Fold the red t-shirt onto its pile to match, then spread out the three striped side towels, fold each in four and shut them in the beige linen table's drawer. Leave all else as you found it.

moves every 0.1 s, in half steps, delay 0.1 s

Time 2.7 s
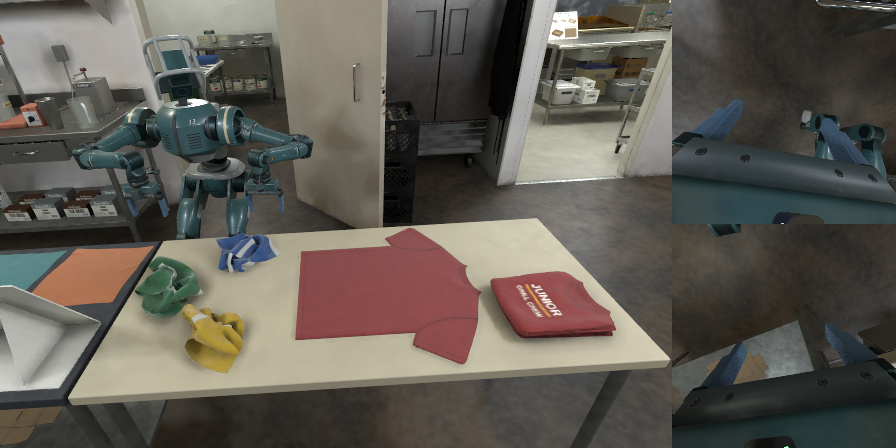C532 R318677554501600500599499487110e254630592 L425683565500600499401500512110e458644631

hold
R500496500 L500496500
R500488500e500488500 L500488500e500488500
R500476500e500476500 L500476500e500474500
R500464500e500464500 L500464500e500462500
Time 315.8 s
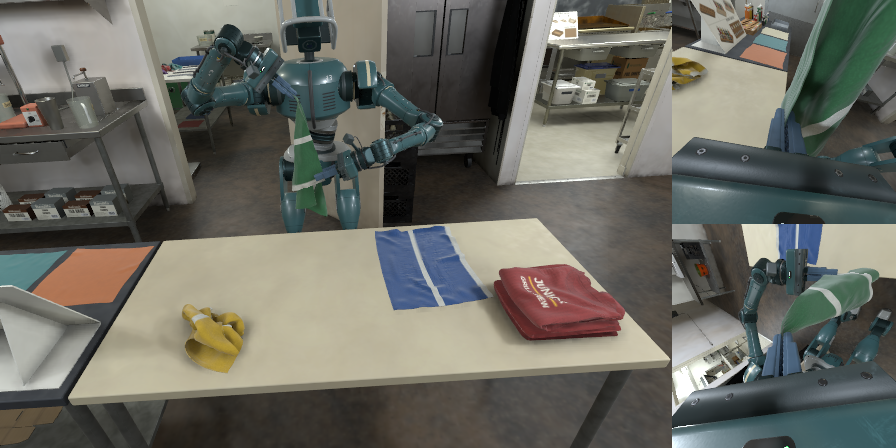C532 R468568527567571521432571480002e387573557 L479627516406534497497500600002e577611576

hold
hold
hold
hold
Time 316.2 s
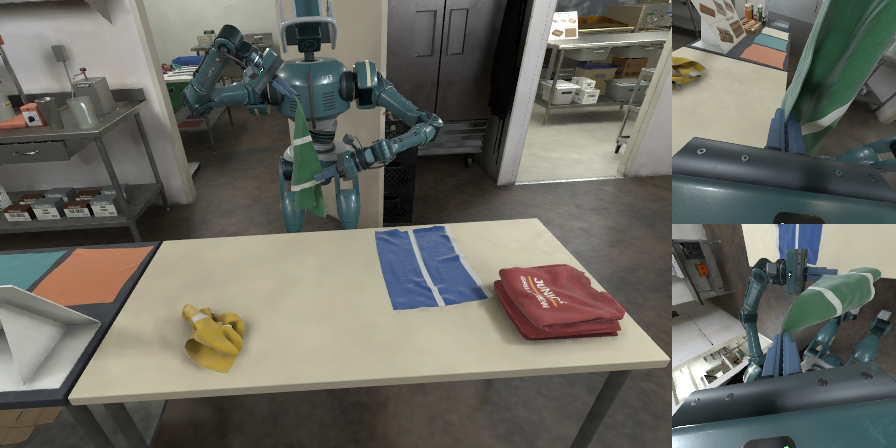C532 R468568527568571521432571480002e387573557 L479627516406534497497500600002e577611576

hold
hold
R495506509498500500500 L510500513501500492500
R488512519 L520502531500500484500
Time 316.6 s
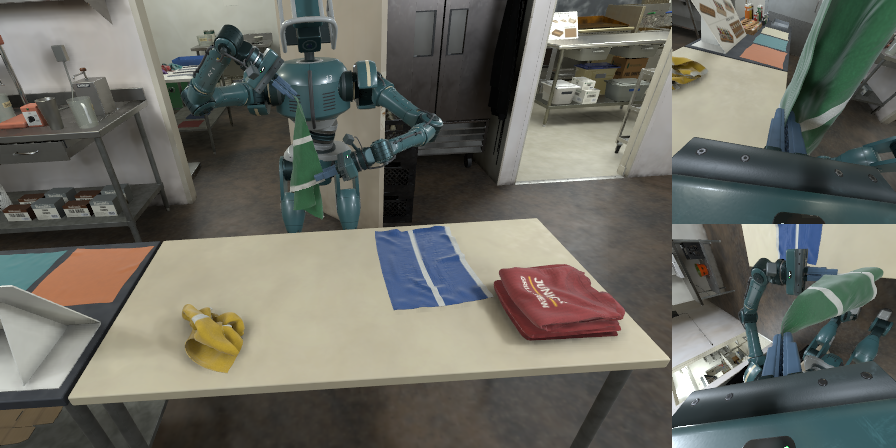C532 R468568527568571521432571479002e386574557 L480627517407536497497500600002e578611577

R480520532496502500500 L530504548499500474500
R475528539494502499500 L537504557502500468500
R473534541492502499500 L541504561502500464500
R471538537492502499500 L541504559501502462500
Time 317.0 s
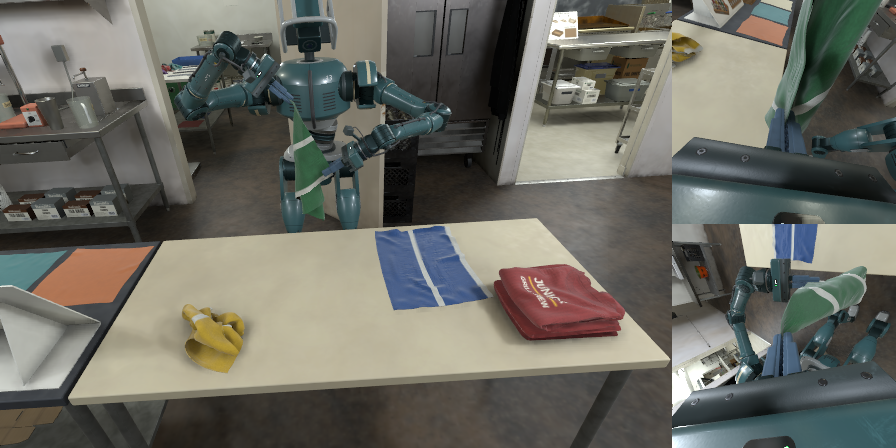C532 R462575536568571515432570477002e376579562 L488628530419558497496500600002e587601582

R474544533494502499500 L538504553501502462500e523448513
R474546527496502500500 L535506547503500462500e513452506
R475550521494502499500e456526533 L532506536503500462500e504462499
R476554513494502499500e459526535 L531506526502502464500e497468492
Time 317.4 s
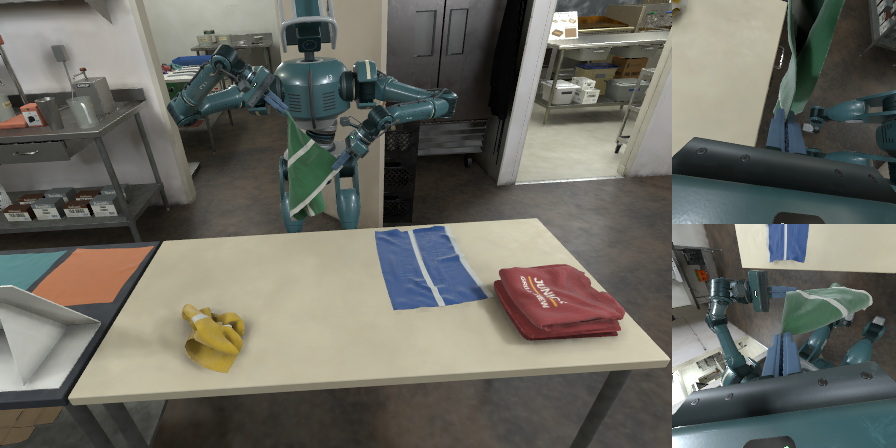C532 R456585541569572511432569475002e366586568 L495629539438578497496500600002e591592584

R477560505496502500500e464528534 L526506517502502464500
R478566499496502500500 L523506511500500464500
R478570499496504500500 L521506509500500464500
R478574499498504500500 L521506507500500464500
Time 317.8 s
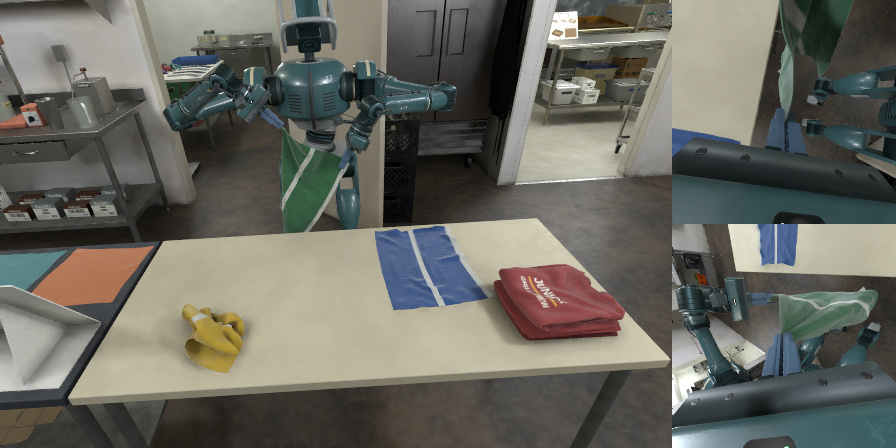C532 R452598542570571508432569475002e359592576 L500630542458591498497500600002e588586580

R480576500500504500500 L519506506502500466500
R482578498500504500500 L516506504502500470500
R484578498500506500500 L514506504501500472500
R486576500500506500500e480518534 L512506501499500472500
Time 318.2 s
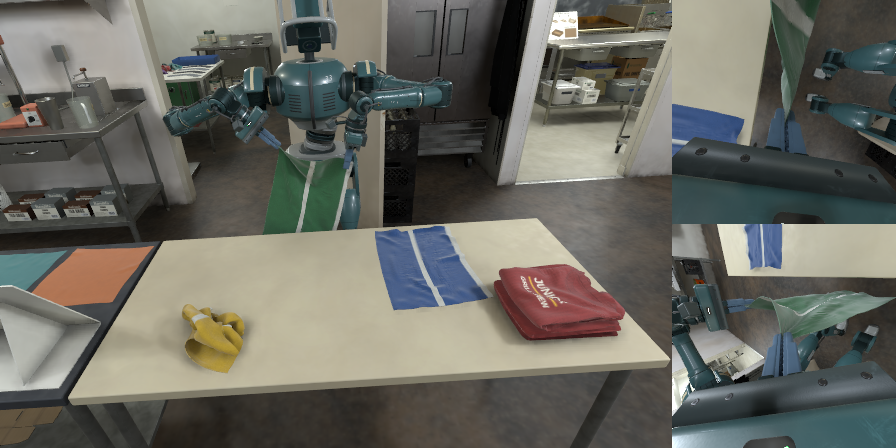C532 R448614541570571505431569477002e354599583 L504631543480598499496500600002e582582575

R488576501500506500500e482516532 L508506501501500474500
R488576499e487518527 L506504503501500476500
R490562499500504500500 L504504502500500482500
R492544499 L502502500499500488500
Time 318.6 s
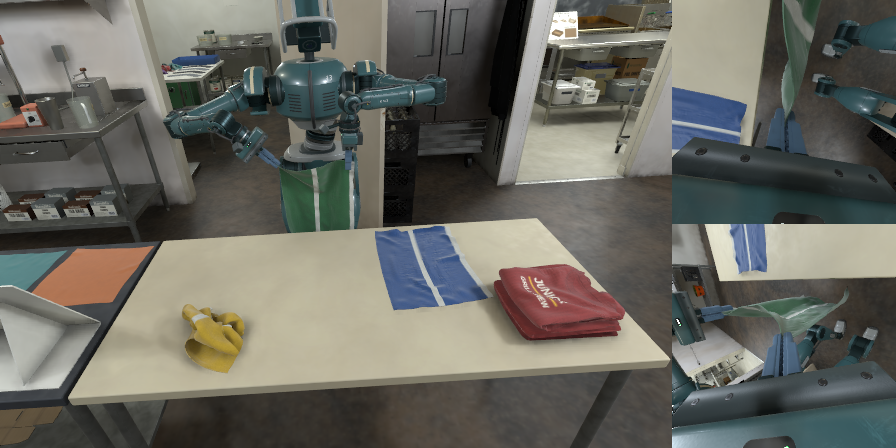C532 R446631541570571502431569480002e351603589 L505633543498600500496500600002e577578570

R496522500500502500500 L502502500501500494500
hold
R500500500
L500500500500500500500
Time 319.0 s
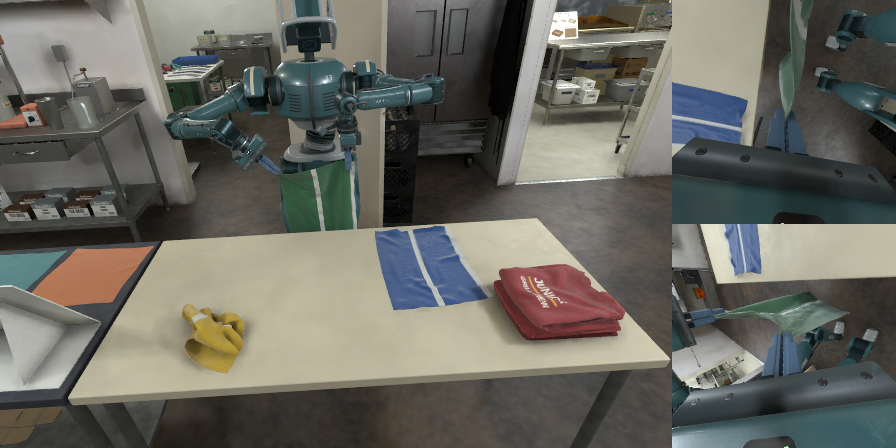C532 R446633541570571502431569480002e351603590 L505633543500600500496500600002e575578569

hold
R500500500
hold
hold
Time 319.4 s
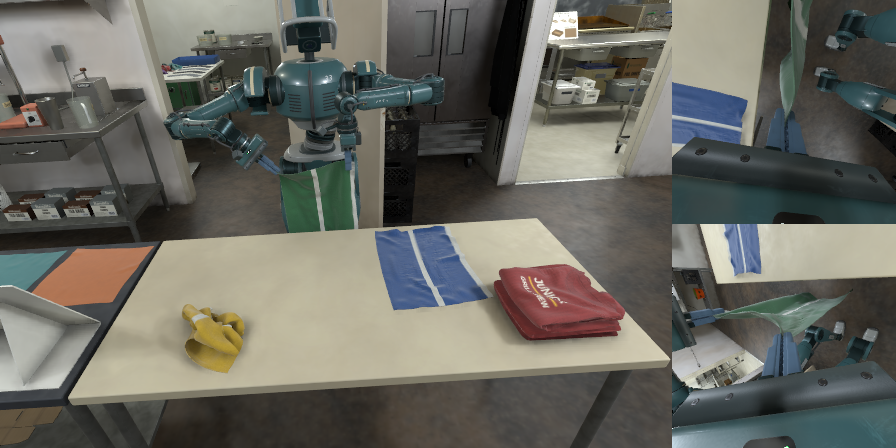C532 R446633541570571502431569480002e351603590 L505633543500600500496500600002e575578569

R500512496 L498514498
R501528492500502500500 L499528494e498506498
R500546484500504500500 L501544490
R498556480498504500500 L502552484
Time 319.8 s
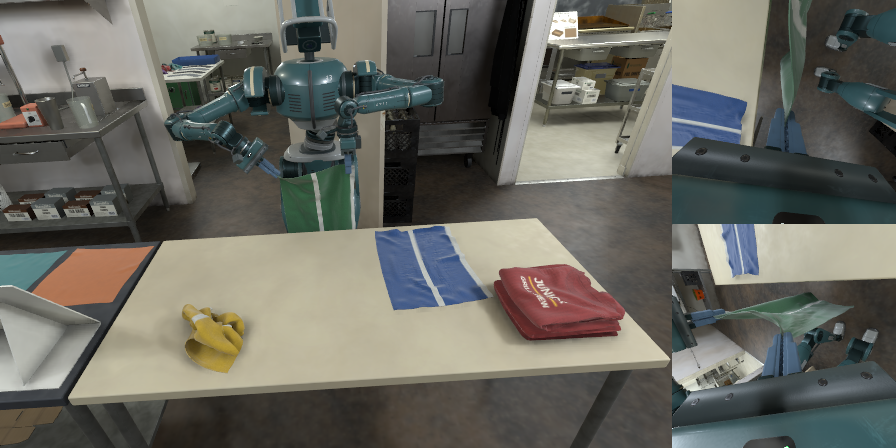C532 R446640539570571501430569481002e352605590 L505640542500600500496500600002e575580569

R499558476498504502500 L502560480
R499558472498506502500 L501558478
R502558468498506502500 L501556474
R500556466496506501500 L502554470
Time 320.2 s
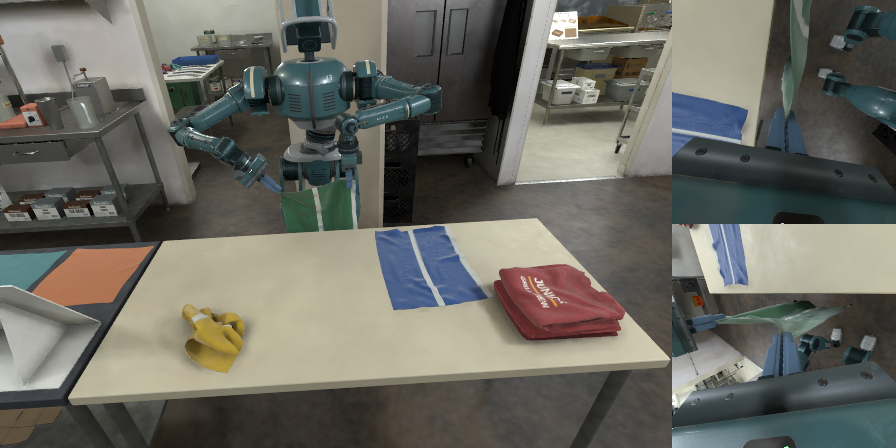C532 R446651534570572498429569483002e354611589 L505651537500600500496500600002e573586567

R501552462496506501500 L502554466
R499550458498508502500 L502552464
R500546454496508501500e521514480 L501548460
R500542450496508501500 L501544456e475514487
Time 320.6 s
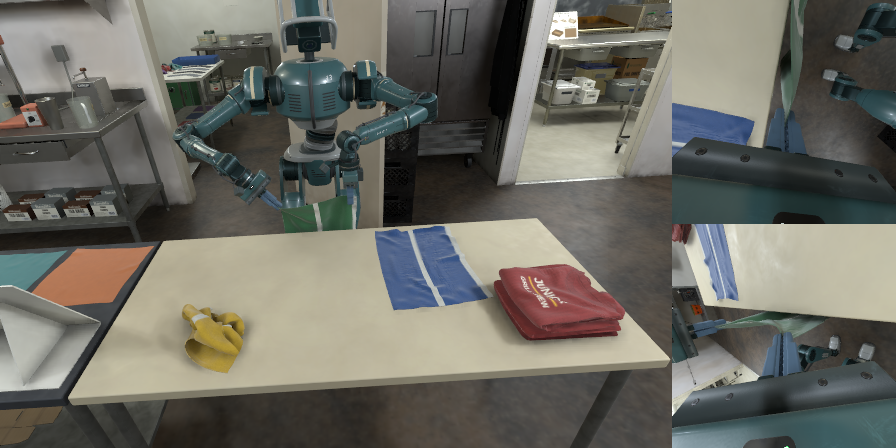C532 R446663523569572492428567485002e359615585 L506663528500600500496500600002e569592565

R501536444496508501500 L502540452
R501532444496506503500 L503534446
R501528442496506503500 L503532446
R501526442496508501500 L503530444
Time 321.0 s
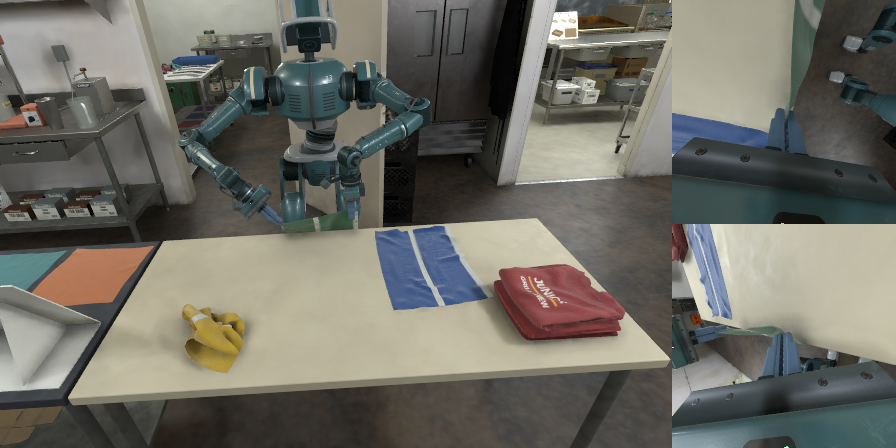C532 R446670511567573487426566486002e365619580 L507671517500600500496500600002e563596563

R501524440496508501500 L501526442
R502520438496506501500 L501522440
R502516438496506501500 L502518438
R501514440496506503500 L503516440
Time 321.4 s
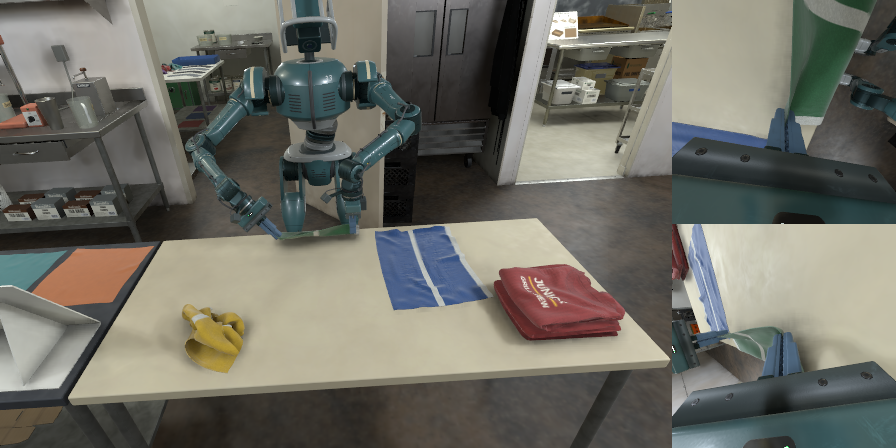C532 R447674500566573483425565488002e374621574 L507675505500600500496500600002e554600560

R500508450496506503500 L502512452
R500504464 L500506466
R498502482498502500500 L500502482
R499500494498502500500
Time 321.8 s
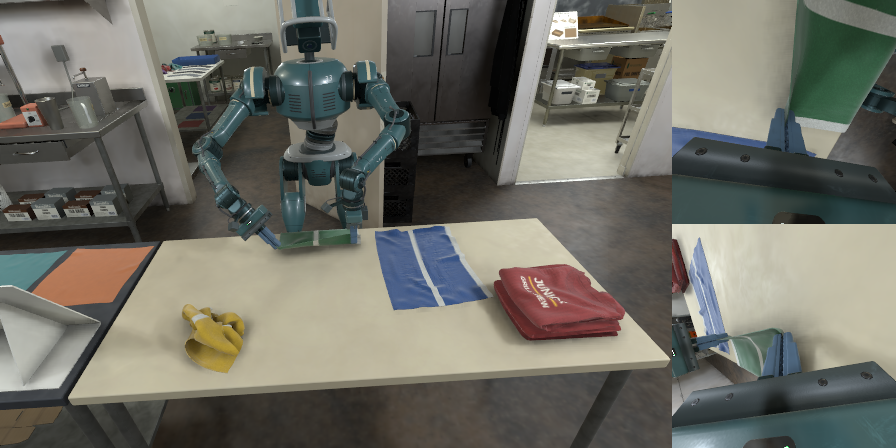C532 R447675492565573480424564488002e380622570 L507677497500600500496500600002e546602558

hold
hold
R500500500
B506500500
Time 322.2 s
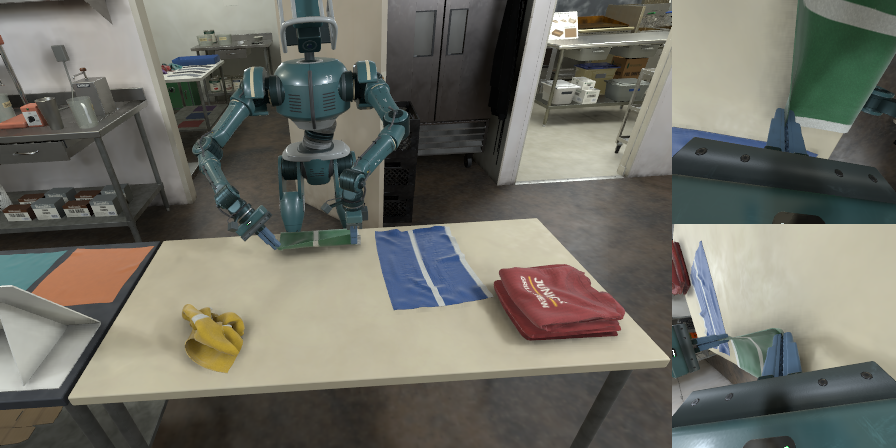C532 R447675492565573479424564489002e379622570 L507677497500600500496500600002e546602558

B517500500
B530500500
B542500500
B552500500
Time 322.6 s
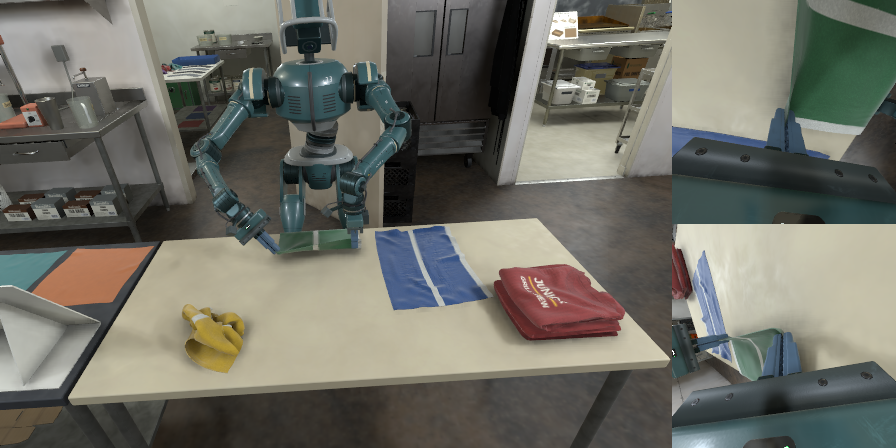C532 R447675478565573479424564489002e380622559 L508676483500600500496500600002e547602547

B559499499
L500502498 B562499499
B564500500
B562500500
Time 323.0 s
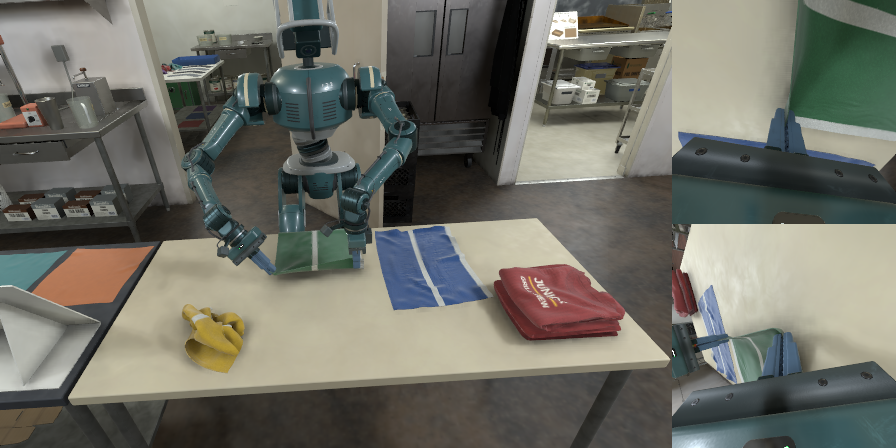C532 R447675454565573479424564489002e380622533 L508676459500600500496500600002e547602520

B558500500
B550500499
B541500500
B530500500
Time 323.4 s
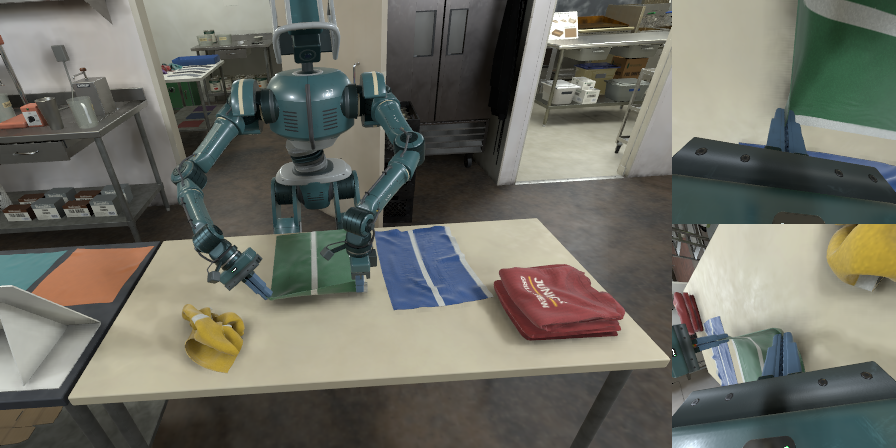C532 R448675430565573479424564489002e381622511 L509677435500600500496500600002e548602498

B518500500
hold
hold
hold
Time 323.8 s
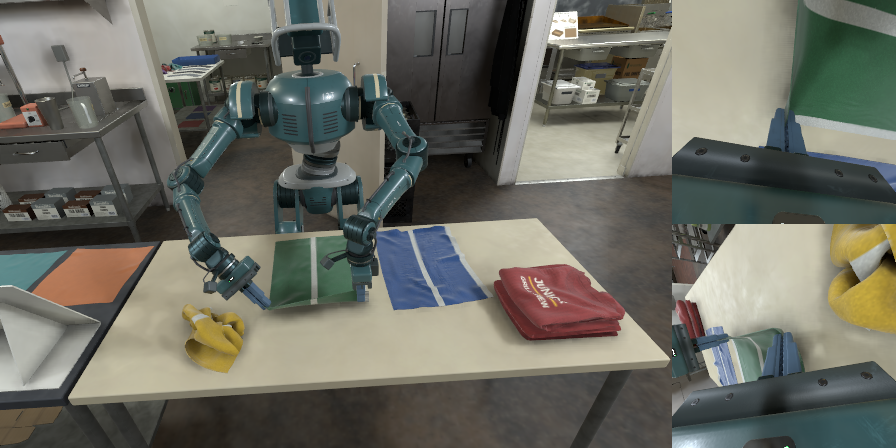C532 R448675427565573479424564489002e381622506 L509676433500600500497500600002e548602493

hold
hold
hold
hold
R500514498 L500512496
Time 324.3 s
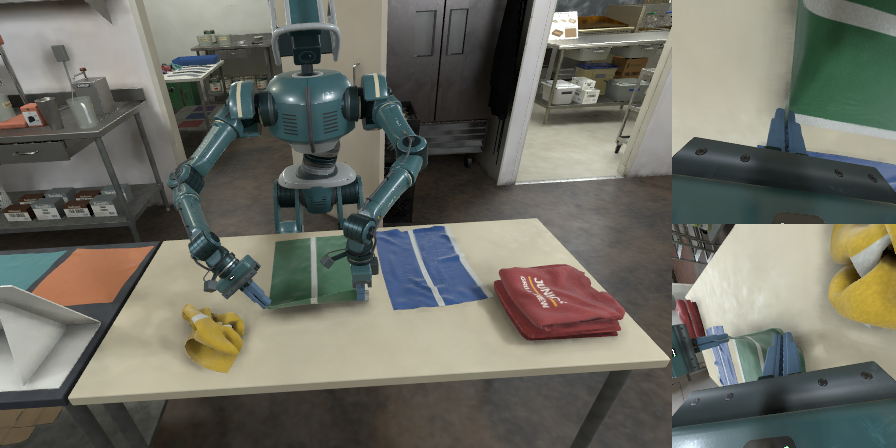C532 R448675427565573479424564489002e381622506 L509677433500600500497500600002e548602493

R499526494500500500508 L501522494500500500510
R499526494 L499522494500500500508
R500516496500500500508 L499512492500500500520
R494504499 L499504492498500500500
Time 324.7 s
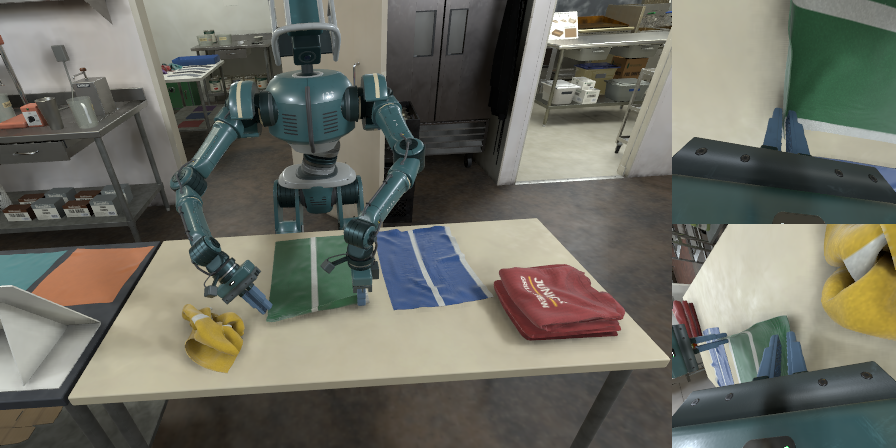C532 R448680426565573479424564489014e384624506 L509680431500600500496500600010e545604493

R486496502500500500505 L499496492492500499519
R473486507500502502500 L499484492486500500500
R464476512502502502504 L503470492480500500503
R466460514503506504500 L502456496480500500500
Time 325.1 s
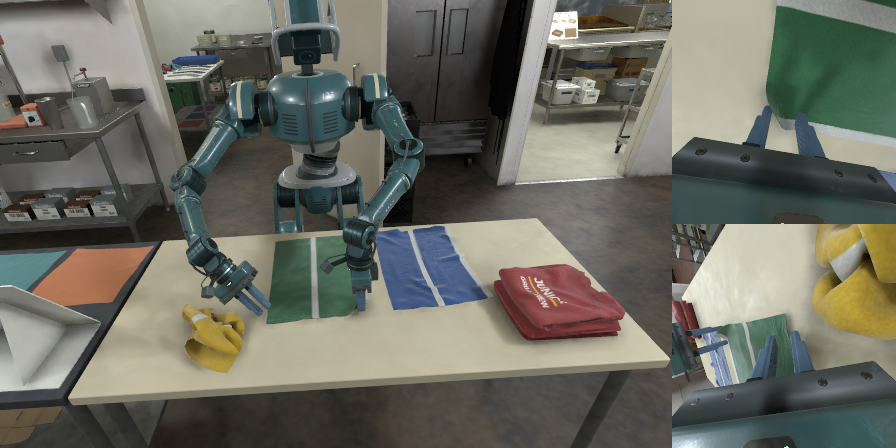C532 R444678427564574478423563490024e379622508 L509678430500600493496507600034e550602494

R472446517507510509500 L500446500484500500500
R473442521509514511500 L500444502
R473444525511514511505 L500446502496500500500
R475448527513516512500e465458510 L498448504e512466499
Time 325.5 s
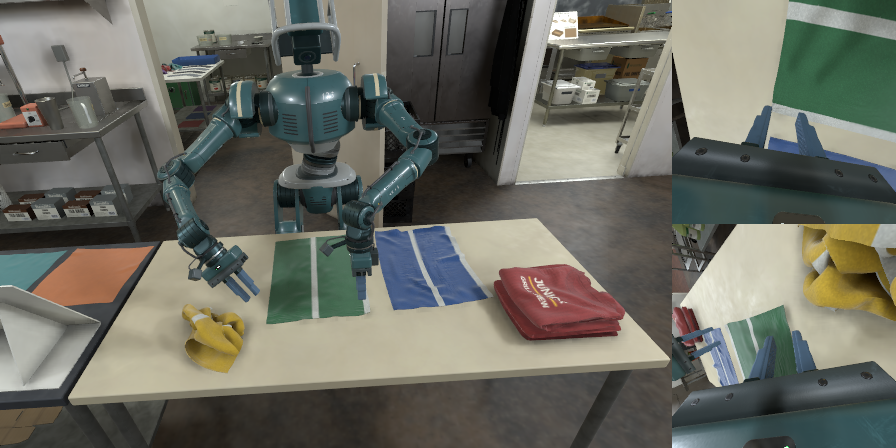C532 R437666432556580477418557501029e370615510 L509666430500598482496518598034e557596495

R475446527513518512503 L497450510
R474448531512518514500 L498452516
R474450535514518514500 L497452522
R473450537515520512500 L495454526
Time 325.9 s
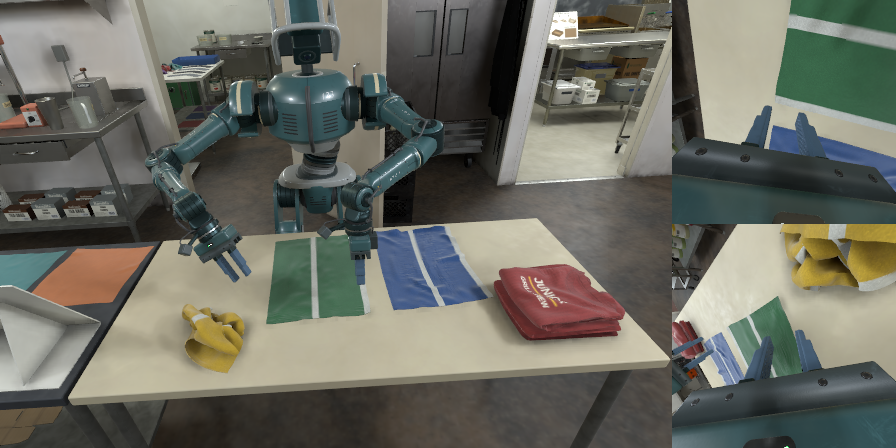C532 R431654438544587478414548517032e364607512 L508655433501598482496518598034e560590495

R473452537517522512503 L494456530
R475452539516524514500 L492458533
R477456540516524516500 L494460536
R482464534513520512500 L494468532
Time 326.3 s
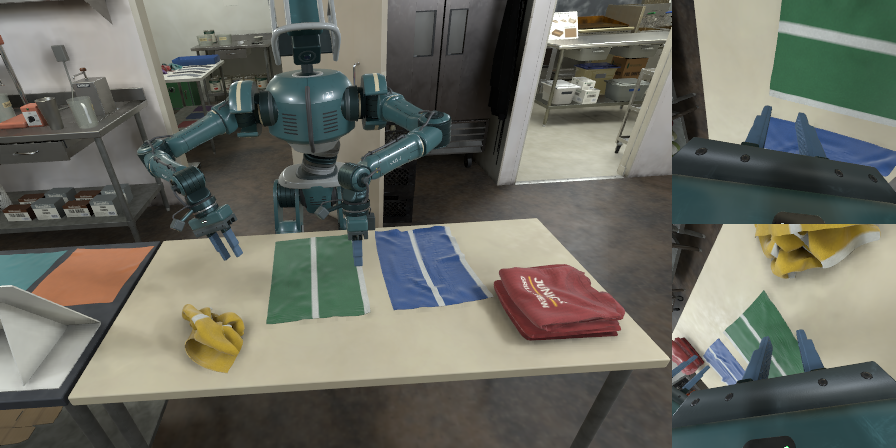C532 R426645446533592481414538535035e360601514 L507647439501598482496518598034e564585497

R485476524509514509500 L495478522
R492488513505508505500 L497490512
hold
hold
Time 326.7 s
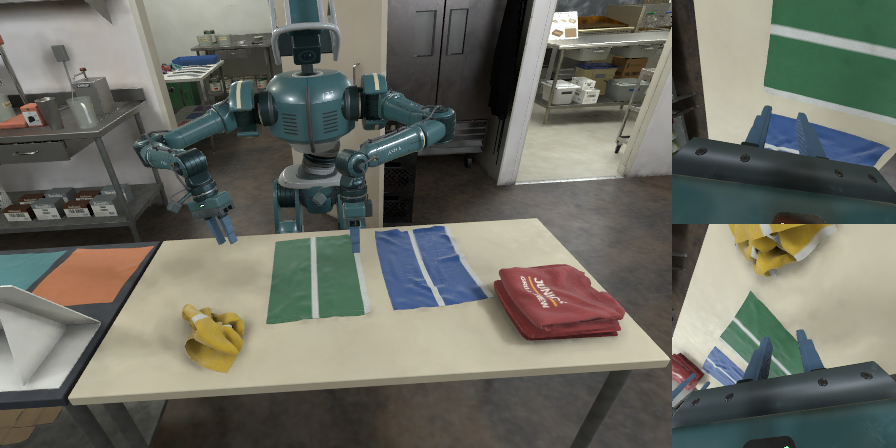C532 R424640450526595483416531545035e359599515 L506643443501598482496518598034e566584497

R500498500
L500500500
hold
R502500500
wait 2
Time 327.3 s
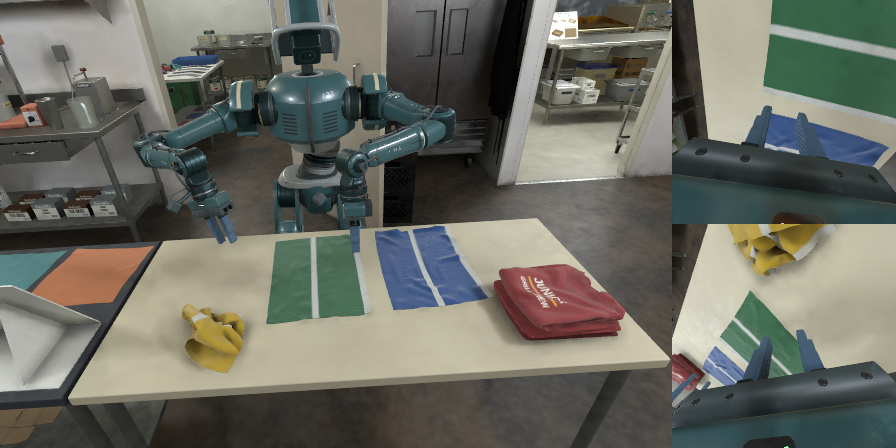C532 R424640450526595484416531545035e359599515 L506643443501598482497518598034e566584497

hold
B499499500
B499495500
B500490500
B500484500
R498500500 B500480500
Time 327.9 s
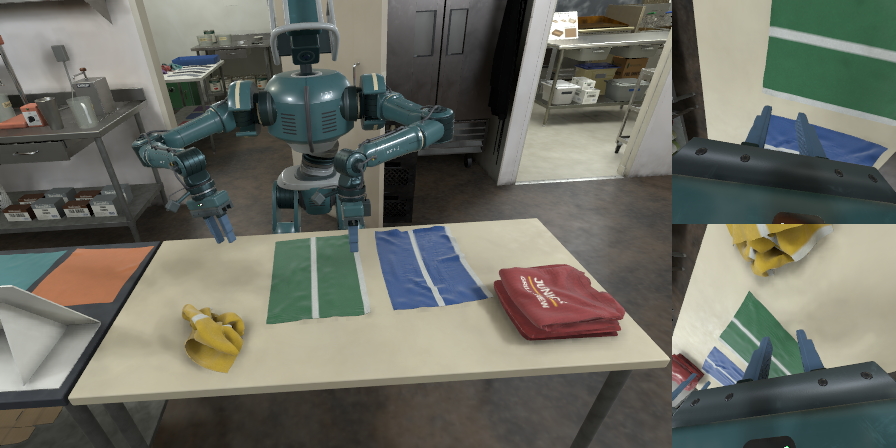C532 R420640450526595484416531545035e355599515 L503643443500598482496518598034e562584497

B500475500
B500471500
B499468500
B499466500
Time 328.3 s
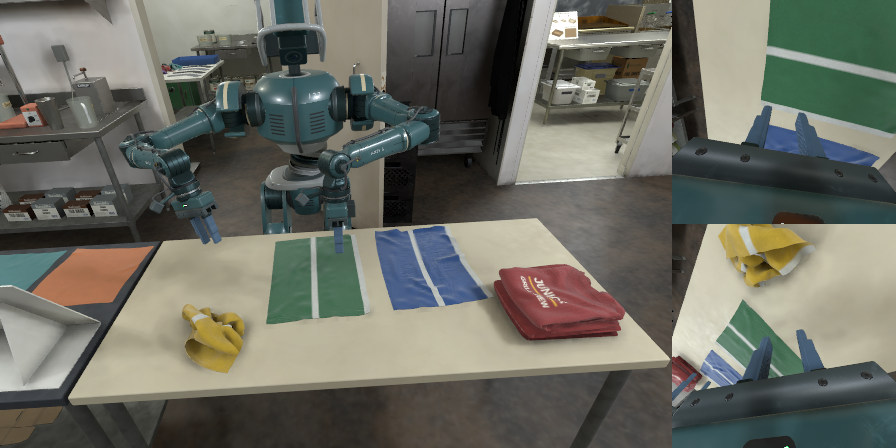C532 R410640450526595484416531545035e343599515 L493643443501598482496518598034e550584497

B500464500
B500463500
B499463500
B499464500
